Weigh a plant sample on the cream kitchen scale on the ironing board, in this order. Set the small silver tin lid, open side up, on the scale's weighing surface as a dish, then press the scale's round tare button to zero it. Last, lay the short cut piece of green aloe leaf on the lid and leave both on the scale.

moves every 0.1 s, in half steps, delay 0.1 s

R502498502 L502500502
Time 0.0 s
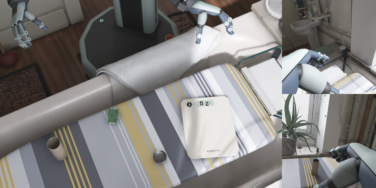C561 R404754444560563450466464413081t513490603i518589604m503590605r489590602e344706541 L539736424520576438404503473081t513510603i518411604m503411605r489410602e484672507

Lm500501500
Li498500500m500516499r500509501
Li496500500m500537488r500536496
Li496500500m501548468r502554473
Li497500500m502537463r502545457
Lm502517472r502522461
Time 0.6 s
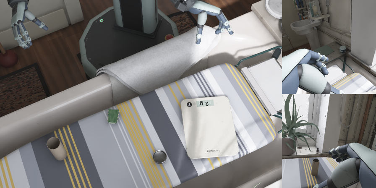C561 R404754444560563450466464413081t513490603i518589604m503590605r489590602e344706541 L539736424520576438404503473065t513510603i514411604m504454586r490456589e484672507

Lm501504487
Lm500501494r500501493
Lm500500496r500500495
L499504496500502500500t500497501i500503501
L494510491502506500500t500493501i500507501r500499498
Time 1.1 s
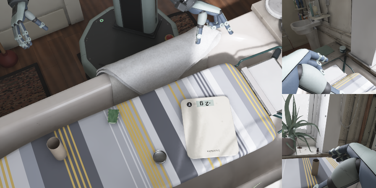C561 R404754444560563450466464413081t513490603i518589604m503590605r489590602e344706541 L539736424520576438404503473060t513510603i513412604m505463563r491467556e485672507

L487522478504512499500t500490501i500510501
L478536464508518500500t500494500i500507500
L470550449510524500500t500495500i500505500
L464560438512530499500i500504500
L461566435512532499500t500491501i500509501m500500498r500500498
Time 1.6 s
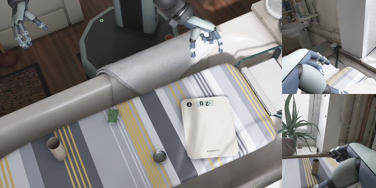C561 R404754444560563450466464413081t513490603i518589604m503590605r489590602e344706541 L533745415511580441401505488045t513501604i513422605m505463563r491466556e485673500

L461566433512532497500t500498500i499500500m500500499r501500500
R500498502 L461566433512532497500
L461566433512534499500m500500501r500500501
L461566435512534499500i500498500
L459566435512532499500
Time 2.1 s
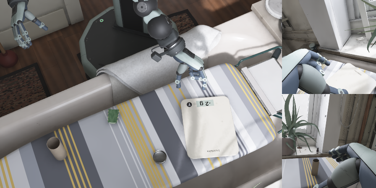C561 R404754444560563450466464413081t513490603i518589604m503590605r489590602e344706542 L520765395494587451403506522042t513498604i512423605m505463562r492466556e486682479

L459566433512532499500
L458564431512532499500
L461566433512532499500
L462568437512532499500
L463570443510528498500
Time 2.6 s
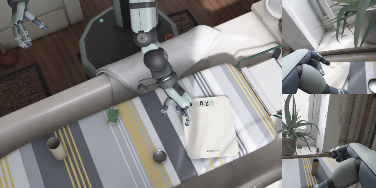C561 R404754444560563450466464413081t513490603i518589604m503590605r489590602e344706542 L509784378483592466413503550042t513498604i512423605m505463562r492466556e488697463

L466574448508524498500
L470578457506518501500
L478580466504512501500
L483572477502508500500
L489558486
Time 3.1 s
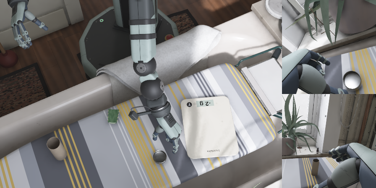C561 R404754444560563450466464413081t513490603i518589604m503590605r489590602e344706542 L502804367479594474422500562042t513498604i512423605m505463562r492466556e488715452

L495534495
L500512500
hold
hold
hold
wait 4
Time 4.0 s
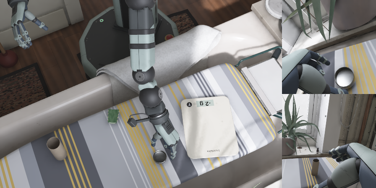C561 R404754444560563450466464413081t513490603i518589604m503590605r489590602e344706542 L501809366479594474422500562042t513498604i512423605m505463562r492466556e488720451

hold
L500502500
L497504497
L497506495
L497506495
L497508495500500502500
L495508497
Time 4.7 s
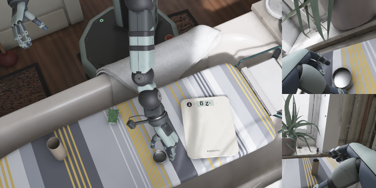C561 R404754444560563450466464413081t513490603i518589604m503590605r489590602e344706542 L500810365479594474422500562042t513498604i512423605m505463562r492466556e488722450

L497508497
L498506498
L500508498
L500510500
L500510502
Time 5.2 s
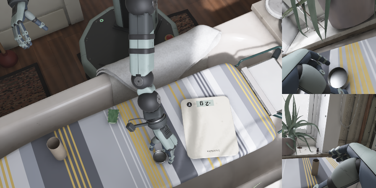C561 R404754444560563450466464413081t513490603i518589604m503590605r489590602e344706542 L499813364479594474422500562042t513498604i512423605m505463562r492466556e488725449

L500508500
L500510500
L500510502
L500510502
L500498502
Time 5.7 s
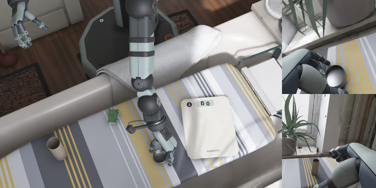C561 R404754444560563450466464413081t513490603i518589604m503590605r489590602e344706542 L499815363479594474422500562043t513498604i512423605m505463562r492466556e488727449

hold
hold
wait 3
Lt499498500i500501500
Lt499495500i500505500
Lt500491500i500508500
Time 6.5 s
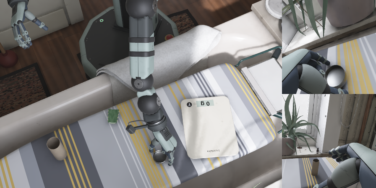C561 R404754444560563450466464413081t513490603i518589604m503590605r489590602e344706542 L499815363479594474422499562042t513498604i513423605m505463562r492466556e488727449

Lt500489500i500510500
Lt500489500i500511500
L500500502t500491500i500511500
Lt500491500i500511500
Lt500499500i501503500
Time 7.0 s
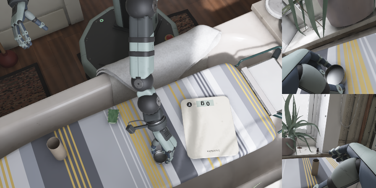C561 R404754444560563450466464413081t513490603i518589604m503590605r489590602e344706542 L499815363479594474422500562026t513487605i512435606m505463562r492466556e488727449

Lt500496499i501505499m500500497r500500497
hold
Lt500491499i500509499
Lm500500497r500500498
hold
L502498502t500492499m500500497r500500498
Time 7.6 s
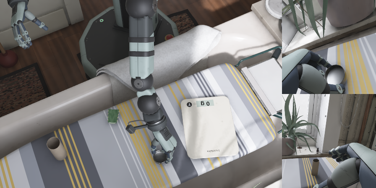C561 R404754444560563450466464413081t513490603i518589604m503590605r489590602e344706542 L499815363479594474422500562025t513487605i512436606m505463558r492466552e488727449

L505486503
L508468507t500493499m500500498r500499498
L517444511500498500500t500495500i501506499m500500499
L529432518500494500500
L552442530500490500500m500500501r500500501
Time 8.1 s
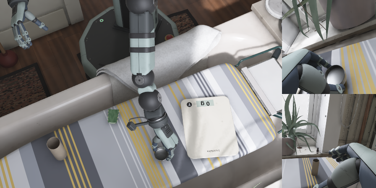C561 R404754444560563450466464413081t513490603i518589604m503590605r489590602e344706542 L501807365479594474421500561026t513488605i512436606m505463556r492465550e490717451

L570460540500484500500t500493499
L584480547500480500500
L587494551500480500500
L587500553500480500500
L587502551500478500500
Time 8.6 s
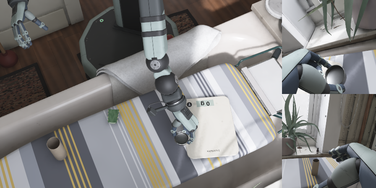C561 R404754444560563450466464413081t513490603i518589604m503590605r489590602e344706542 L521801376483594471413500549025t513488604i512436606m505463557r492465551e497707454

L580512548500480500500
L571524542500486498500
L550532530500492498500e514520489
L531534520e508524488
L514520509500498500500e504516491
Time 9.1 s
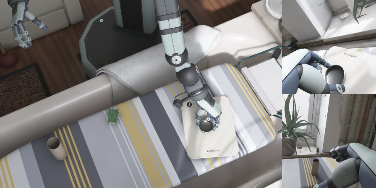C561 R404754444560563450466464413081t513490603i518589604m503590605r489590602e344706542 L539806386488594468407500537025t513488604i512436606m505463557r492465551e504708453

L505506505e501508496
hold
hold
hold
hold
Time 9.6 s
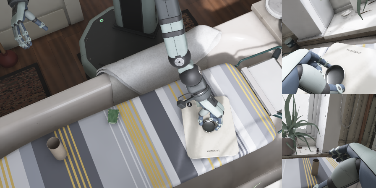C561 R404754444560563450466464413081t513490603i518589604m503590605r489590602e344706542 L540808387488594469407500536025t513488604i512436606m505463557r492465551e504709452

L500502500
L500506500
L500508502
L500508502
L500508502
L500506502
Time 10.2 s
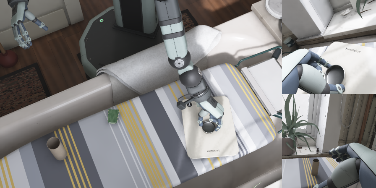C561 R404754444560563450466464413081t513490603i518589604m503590605r489590602e344706542 L540810387488594469407500536025t513488604i512436606m505463557r492465551e504710452

L500506502
L500506502
L500498502
hold
hold
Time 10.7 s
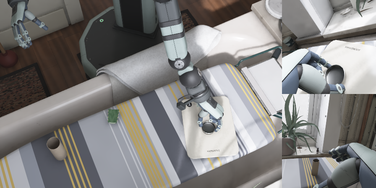C561 R404754444560563450466464413081t513490603i518589604m503590605r489590602e344706542 L540811387488594469407500536025t513488604i512436606m505463557r492465551e504711451

hold
hold
hold
L500498500502500500500t500495500
Lt500498500i500502500
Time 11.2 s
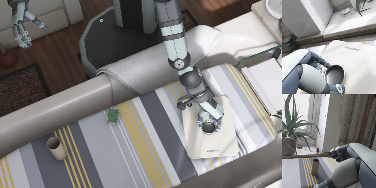C561 R404754444560563450466464413081t513490603i518589604m503590605r489590602e344706542 L540811387488594469407500536025t513488604i512436606m505463557r492465551e504711451

Lt500501500i500499500
L500500502498500500500
L500498502t500501500i500499500
L500494502t500501500i500499500
L500480502t500502500i500498500
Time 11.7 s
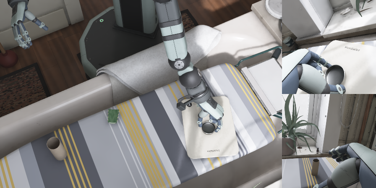C561 R404754444560563450466464413081t513490603i518589604m503590605r489590602e344706542 L540811387488594469407500536028t513489604i512434606m505463557r492465551e504711451

L499464504t500505500i500493500m500500501r500500501
L492452518500504492500t500508500i500491500m500500503r500501503
L483450534500508482500t500506500m500500504r500501503
L476464548498512474500t500503500m500500504r500501503
L472486557499516469500m500500503r500500502
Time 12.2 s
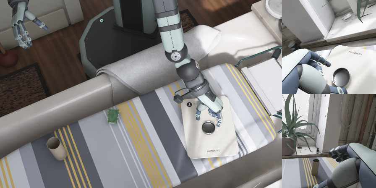C561 R404754444560563450466464413081t513490603i518589604m503590605r489590602e344706542 L538801391495595469409508540039t512496605i512425606m505463560r492466553e497702457

L471500562499516467500
L472506557499514469500
L479516544499510476500
L486524530500506484500i501500500
L493520516501504494500
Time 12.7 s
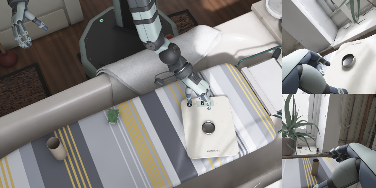C561 R404754444560563450466464413081t513490603i518589604m503590605r489590602e344706542 L531802405515593468419531550040t513496605i512425606m505463562r492466555e480708459

hold
L502500502500500500500
hold
hold
L500504500
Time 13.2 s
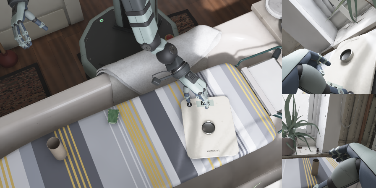C561 R404754444560563450466464413081t513490603i518589604m503590605r489590602e344706542 L531804406517593468420532552040t513496605i513425606m505463562r492466555e479709459

L500508500
L500510502
L500510502
L500510500
L500508500
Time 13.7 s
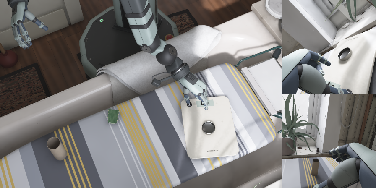C561 R404754444560563450466464413081t513490603i518589604m503590605r489590602e344706542 L531806406517593468420532551040t513496605i513425606m505463562r492466555e479711458

L500508502
L502506502
L502506502
L502506502
L500508502
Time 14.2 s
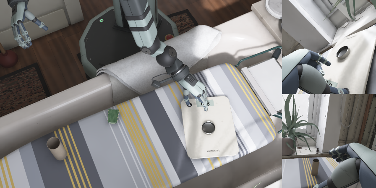C561 R404754444560563450466464413081t513490603i518589604m503590605r489590602e344706542 L531808406517593468420532551040t513496605i513425606m505463562r492466555e479713457

L502500500
hold
L502500500
hold
Lt500499500
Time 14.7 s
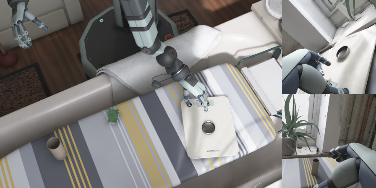C561 R404754444560563450466464413081t513490603i518589604m503590605r489590602e344706542 L531808406516593468420532551039t513496605i513425606m505463562r492466555e479712457

hold
L502498502
L502492502
L502482502
L500472502
L500474502
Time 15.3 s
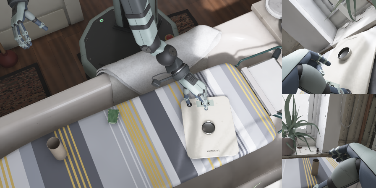C561 R404754444560563450466464413081t513490603i518589604m503590605r489590602e344706542 L531806406517593468420532551039t513496605i513425606m505463562r492466555e479711458

hold
hold
hold
hold
L486496501500506502500t500503500i500497500
L469494499503514503500t500506500i500494500
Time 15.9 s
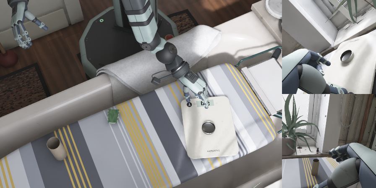C561 R404754444560563450466464413081t513490603i518589604m503590605r489590602e344706542 L530803406516593468421532552039t513496605i513425606m505463562r492466555e479708460

L450494497505524505500t500506500
L438494497508530508500
L430494497508532508500
L429496495508532508500
L429498495508534508500
